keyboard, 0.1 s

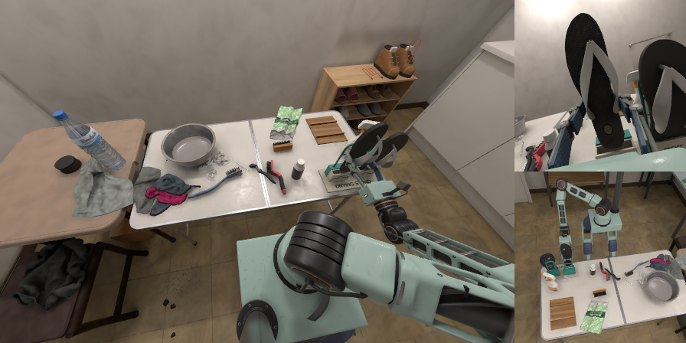R 392 527 414, -17 -4 98, 98 1 17, 65. Base. Camera 726, 0 83 55, 100 0 0

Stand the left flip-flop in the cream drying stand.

> w1 x6
